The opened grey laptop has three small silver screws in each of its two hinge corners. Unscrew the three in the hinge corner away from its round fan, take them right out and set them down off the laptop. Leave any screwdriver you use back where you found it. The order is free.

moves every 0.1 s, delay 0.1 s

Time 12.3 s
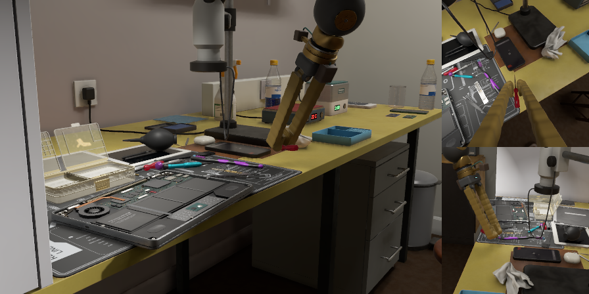C512 R529553512473587541585501553011

R506500501502494501500
R505500501502494501500
R505500501502495501500
R506500501501495501500
R506500501501494501500
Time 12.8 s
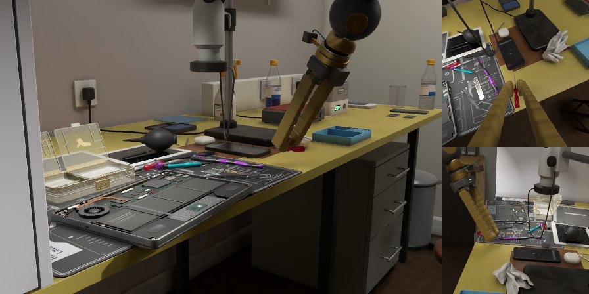C512 R532554513467585541579501562011

R513503502504488503500
R523506504507482506500
R524510505507483507500
R518514504505488505500
R510514502503494503500
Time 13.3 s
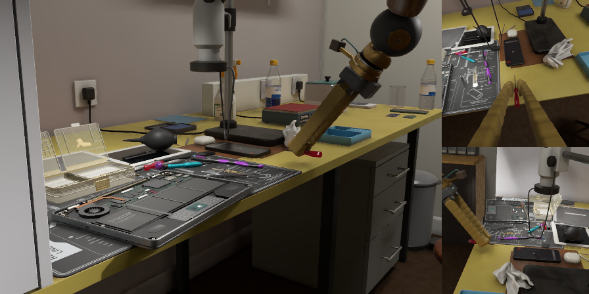C512 R541558514449577538560500580011

R505512501
R502508500
R500504500
hold
hold
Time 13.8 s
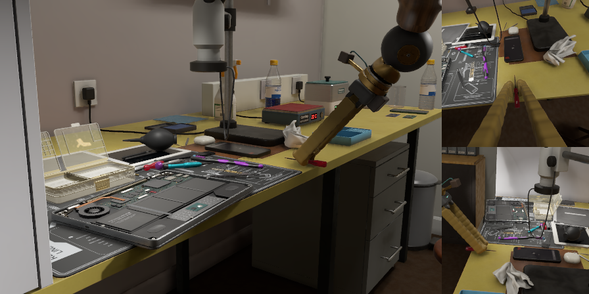C512 R543562515448577538559500581011

R500499500500500500515
hold
hold
hold
hold
hold
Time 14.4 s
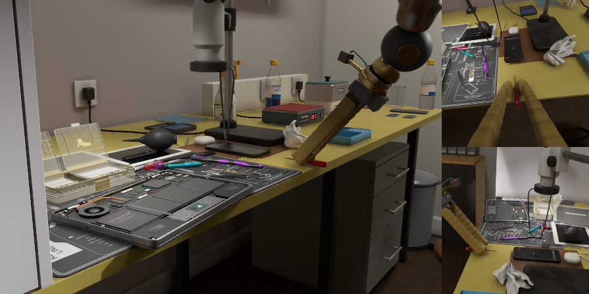C512 R543562515448577538559500581025

hold
hold
R501497500
R501495499501499501500
R502494498502499504500
R504494496503499508500
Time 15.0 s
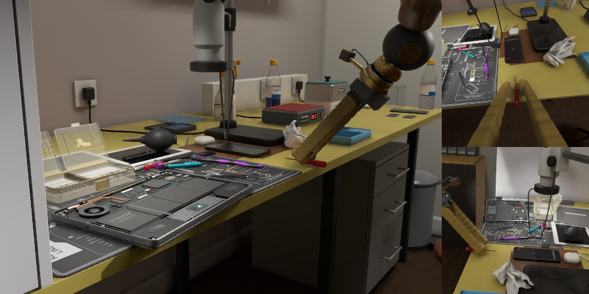C512 R543560514446575539559501581026

R506495495505499511500
R507497494507499514500
R508498493508499515500
R509498493509500515500
R509498493510501514500
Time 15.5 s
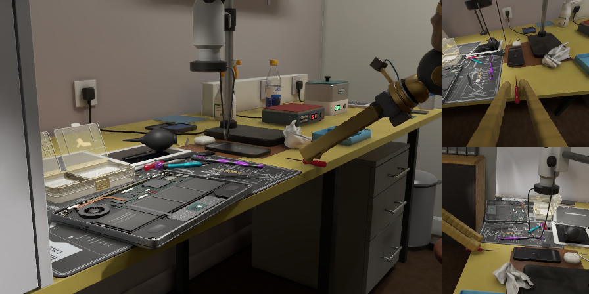C512 R547558511430554546557504582026

R510498493511502514500
R509499494512503512500
R508499494511503510500
R506499496508502508500
R504500497505502505500
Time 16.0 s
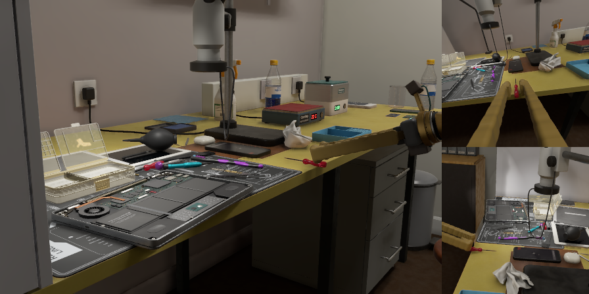C512 R552557508424531557560500580026

R501500499503501503500
hold
hold
hold
R501501499502500502500
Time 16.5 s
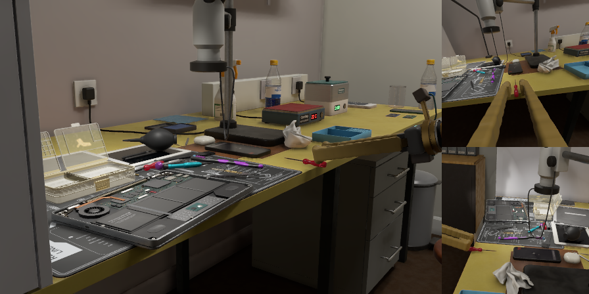C512 R552557508424527559561500579026

R502502498504500505500
R503506497506500509500
R503508498508500512500
R502511499509500512500
R499512500508500510500
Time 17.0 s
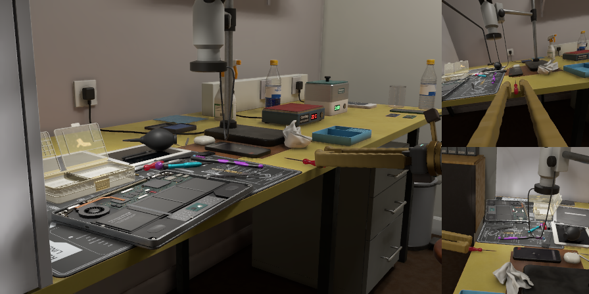C512 R553561507421508561561500579026

R498511502506500507500
R498507502
hold
hold
R500500500500500500474
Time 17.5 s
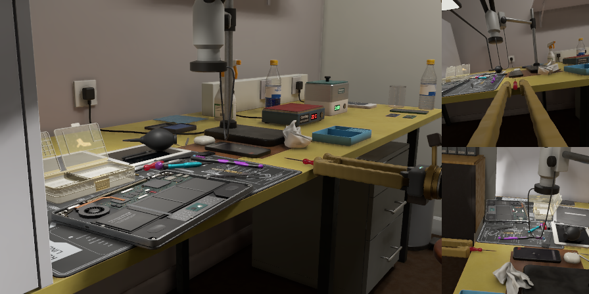C512 R552564507421500561561500579026

hold
hold
hold
hold
hold
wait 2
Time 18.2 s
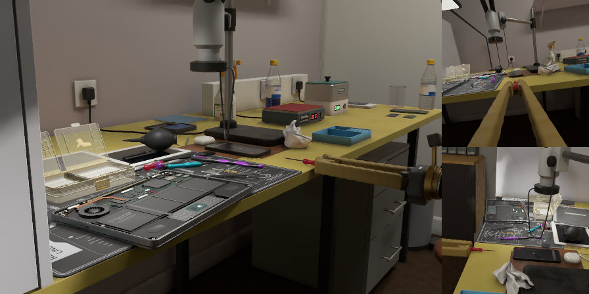C512 R552564507421500561561500579013

hold
hold
hold
hold
R499495500
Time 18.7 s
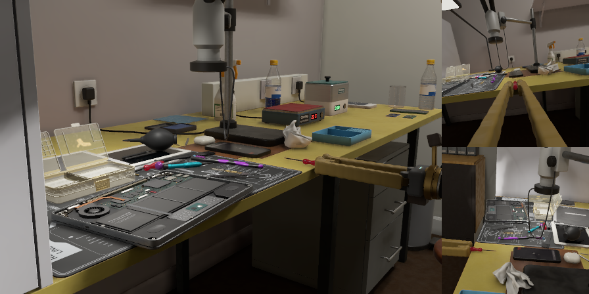C512 R553564507421500561561500579012

R497490501498500498500
R495482502496499496500
R492475503495498495500
R488474500492495495500
R484476496488492497500
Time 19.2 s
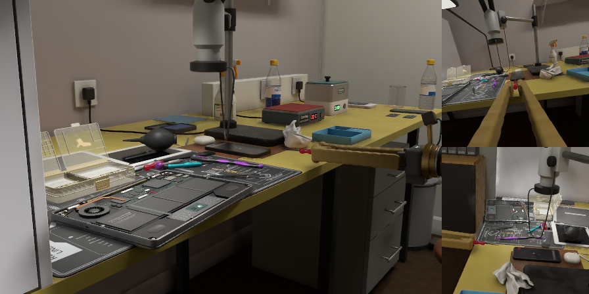C512 R549554508419510558558503581012

R479481493485488498500
R475485491482484499500
R473487489480484499500
R473489488480485499500
R472492488479487499500
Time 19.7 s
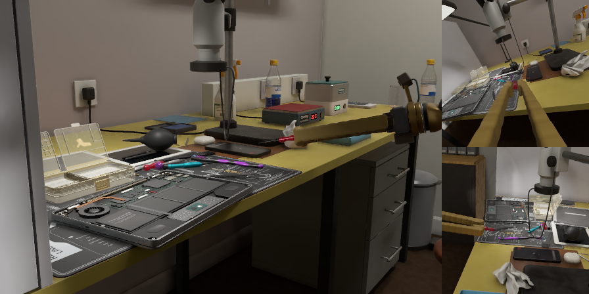C512 R535546503408526530537530588012

R471495487478488499500
R470496487477488498500
R469497487477489498500
R469498488477489498500
R467499487477489498500
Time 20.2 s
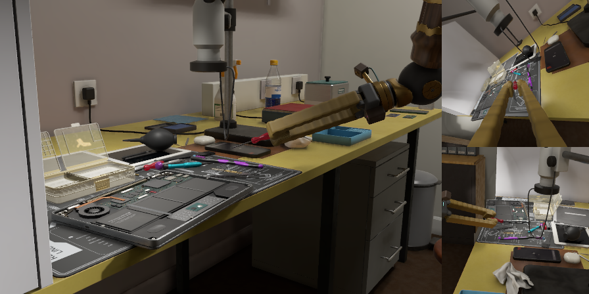C512 R519545496406535496521564574012

R466499484478490496500
R464499480479490494500
R462500476479490491500
R460501474479490490500
R459501473480490489500
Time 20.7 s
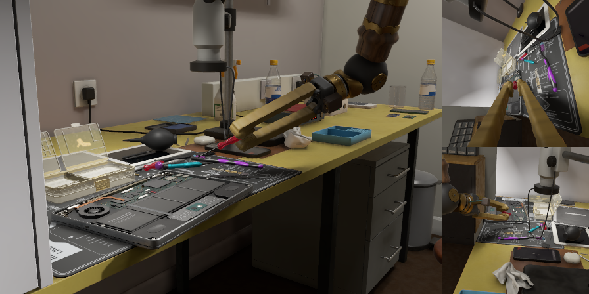C512 R499545484416540464521586547012

R460502473481490489500
R464505475483491491500
R469508477487493493500
R478509482492495497500
R487509487496497499500
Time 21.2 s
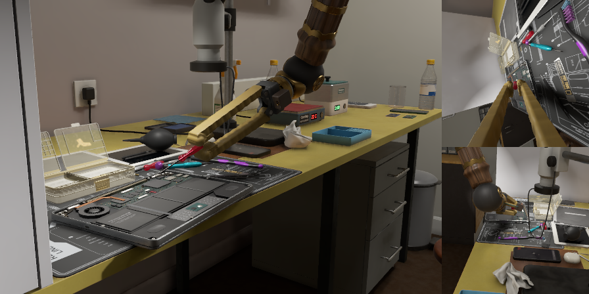C512 R482548472430540441529591528012

R494507493498499500500
R497505497
hold
R500501500
R500500500
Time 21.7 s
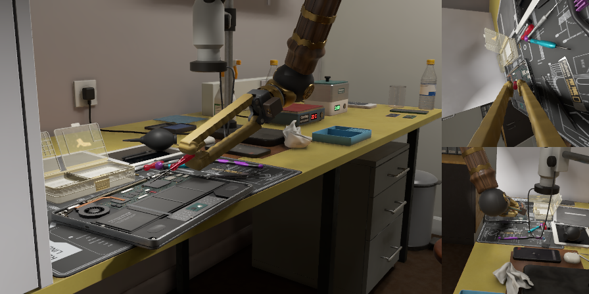C512 R479551470431539439529592526012

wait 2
R500502499
R500505497
R500506497
R500504497
R499502497
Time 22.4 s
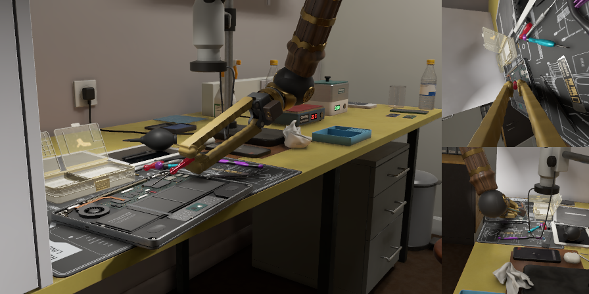C512 R479553469431539439529592526012

hold
R499500498
R499500498
R499500497
R499499497
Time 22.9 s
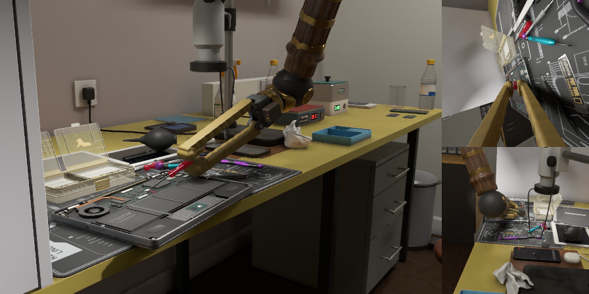C512 R478553468431539439529592526012

R499498498
R499497499
R499496499
R499495499
R500495499
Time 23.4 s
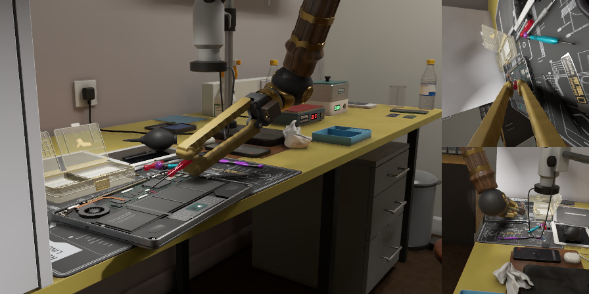C512 R478552467431540439530592526012

R501495499
R502494499
R502494499
R503495499
R503495499500499500500
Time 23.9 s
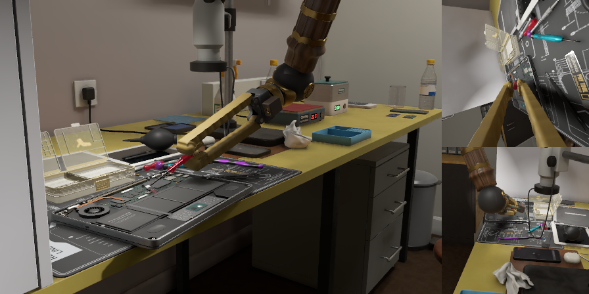C512 R478550466431539439529592526012

R502496499
R501498500
R504497503
R506496506
R505497505
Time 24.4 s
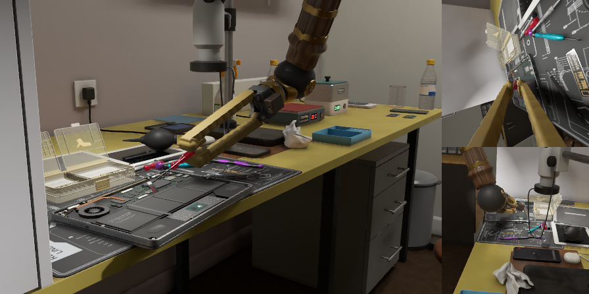C512 R480548467431539439529592526012

hold
hold
hold
R501496498500504499500
R503493497500509497500
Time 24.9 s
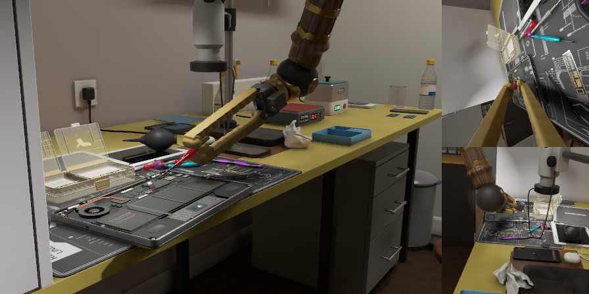C512 R481547467430539440530592525012

R505489496500516494500
R506487494499521491500
R506488493499525489500
R505490493499527488500
R503492493498527487500
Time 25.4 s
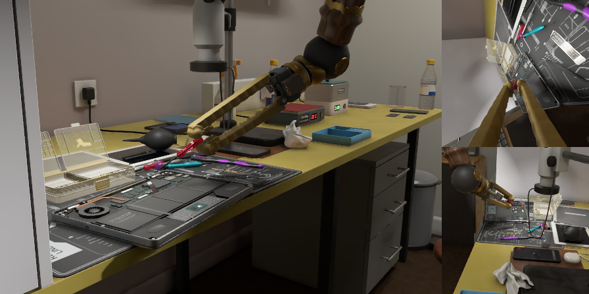C512 R484541464419550470551586507012

R501492493498527487500
R498493494498527488500
R497493495498528488500
R495493496497528488500
R494493497497528489500
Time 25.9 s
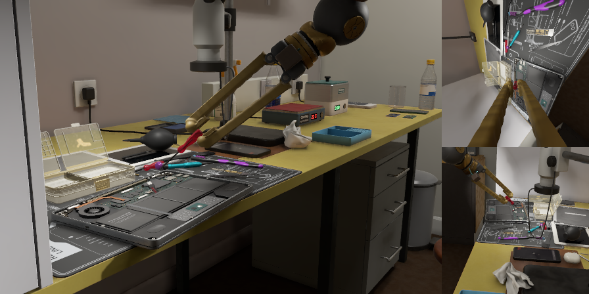C512 R483538461426567508563572472012

R493494499496528490500
R492494501494527491500
R492495502494524493500
R493496504496521494500
R494497504495521495500
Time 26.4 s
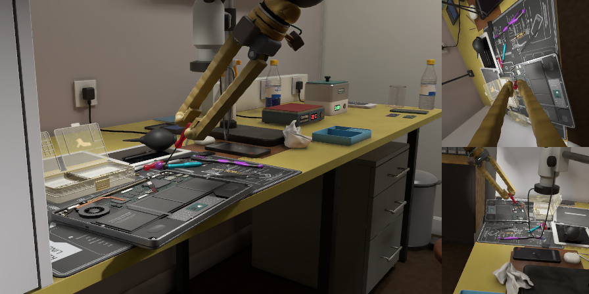C512 R479535462447579531552559438012

R492496505492523496500
R491495508491526496500
R491496510490527496500
R492495513490527497500
R493496513489525498500
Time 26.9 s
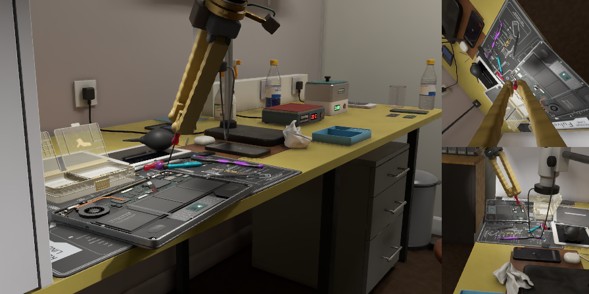C512 R475533466470588536518543411012

R494496513487524498500
R494497514486524499500
R495498516486525499500
R497499517486525500500
R498501518485524500500
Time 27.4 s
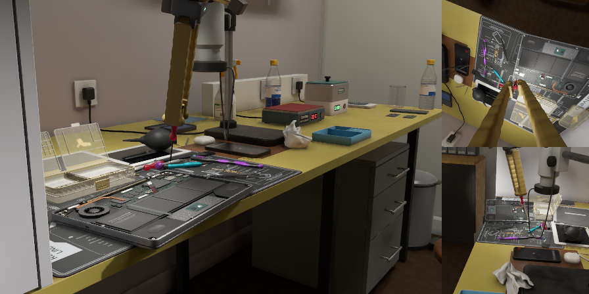C512 R472532474486597522475518405012

R498503517487520500500
R499505513489516500500
R500505508494510500500
R499505504497504499500
hold
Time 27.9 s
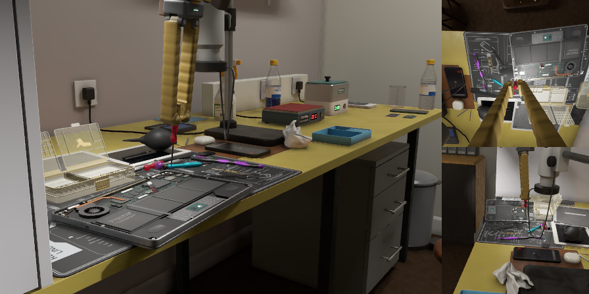C512 R471534480491599508452502412012

R500502501
R500500500500500500500
hold
hold
R500504500
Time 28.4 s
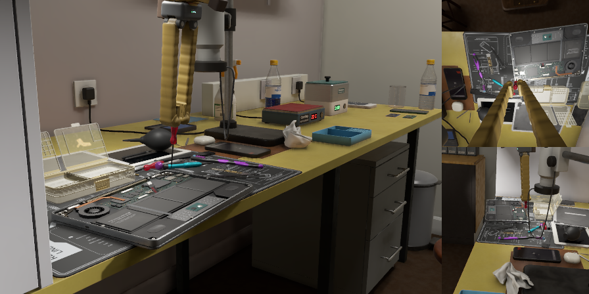C512 R471535480491599507452502413012

R499509501
R499509501
R500505500
R500502499
R500503498
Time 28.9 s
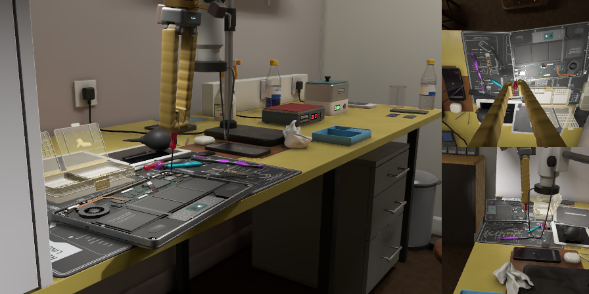C512 R471538481491599507452502413012

R499503496
R499503496500497500500
R500503497501482499500
R500503498503465498500
R500502499503457497500
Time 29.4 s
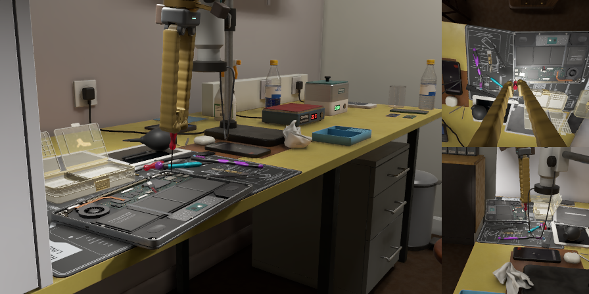C512 R471538479490599508476505403012

R500502500504456496500
R500502500504455496500
R500502500504455497500
R500502500504455497500
R499502500504455496500
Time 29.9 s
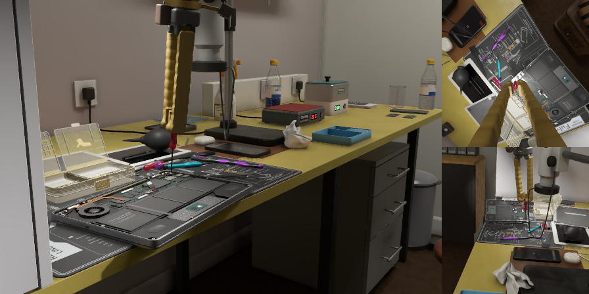C512 R471538479490599508555512418012

R499502500504455496500
R500502500504456497500
R500502499504456497500
R500502499504455496500
R500502500504455496500
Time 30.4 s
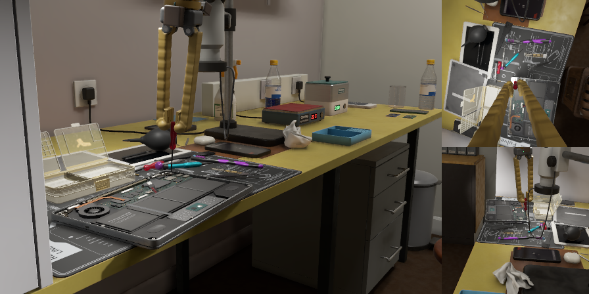C512 R470538479491599508597511478012

R500502500504455497500
R500502500504455496500
R500502500504456496500
R500502500504456496500
R500502500504455497500
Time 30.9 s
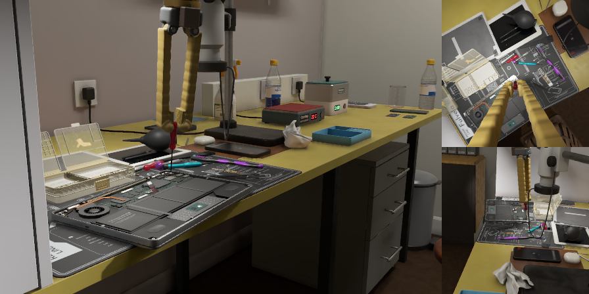C512 R471538479491599507577503564012

R500502500504455497500
R500502500504455496500
R499502500504455496500
R500502500504456497500
R500502500504456497500
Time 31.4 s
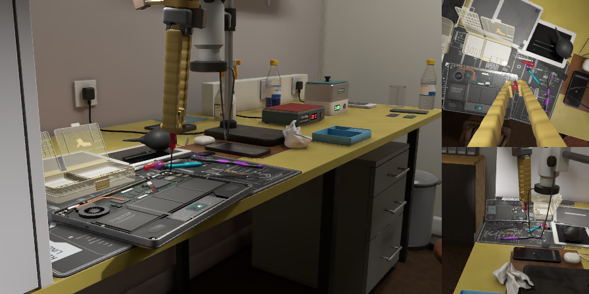C512 R471538479491599507505493600012

R500502500504455497500
R499502500504455497500
R500502500505455497500
R500502499505455497500
R500502500504455497500
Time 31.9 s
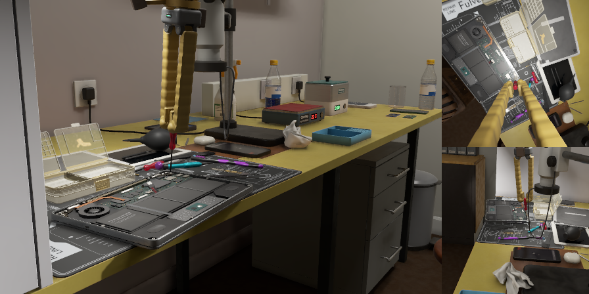C512 R471538479491599507435488575012

R500502500504456497500
R500502500504456497500
R500502500504455497500
R499502500504455497500
R499502500504455497500
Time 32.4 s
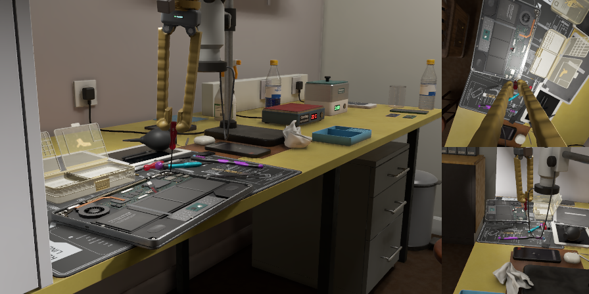C512 R471538479491599507401491494012

R500502499505455497500
R500501499504458497500
R500496500502474498500
R500491500
R500492500500498500500
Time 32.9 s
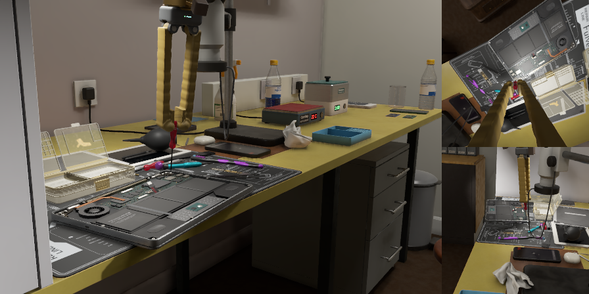C512 R471536479491599507419497442012

R500496500
hold
hold
R500500500499518502500
R500500500497537503500
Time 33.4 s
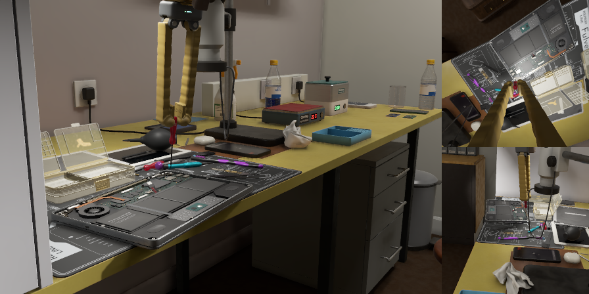C512 R471535479491599507414496450012

R500500500496544503500
R500500500496544503500
R500500500496544503500
R500499500496544503500
R500499500496544503500
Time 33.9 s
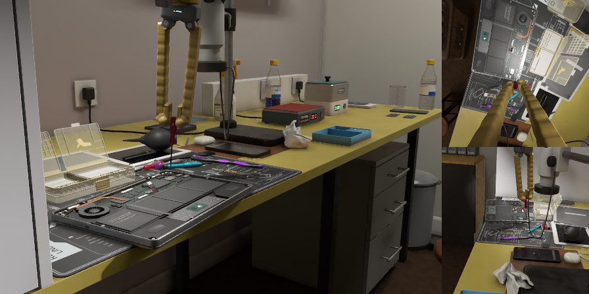C512 R471535479491599508405489530012

R500500500496544503500
R500500499496544503500
R500500499496544503500
R500499500496544503500
R500500500495544504500
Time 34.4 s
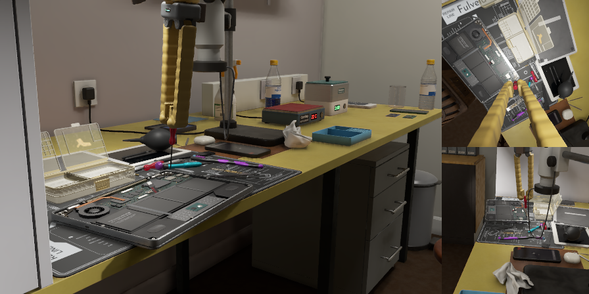C512 R471535479491599508459489591012

R500500500496544504500
R500500500496544503500
R500499500496544503500
R500499500496544503500
R500499500496543503500
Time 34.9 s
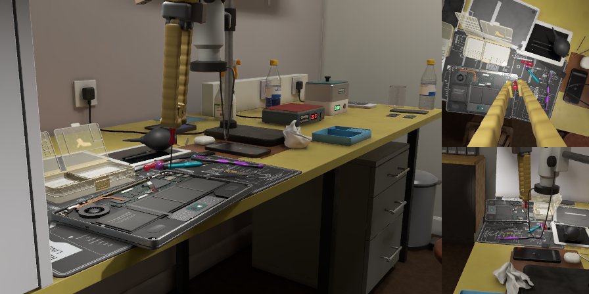C512 R470535479491599508540497592012

R500500500496543503500
R500500500496544504500
R500500500496544504500
R500499500496544503500
R500500500495544503500
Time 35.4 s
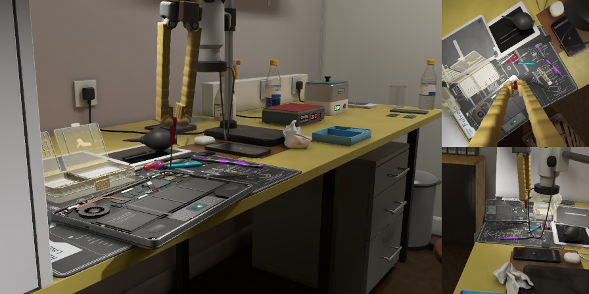C512 R470535479491599507594506533012

R500500500496544503500
R501500500496544504500
R500499500496544504500
R500499500496544503500
R500500500496544503500
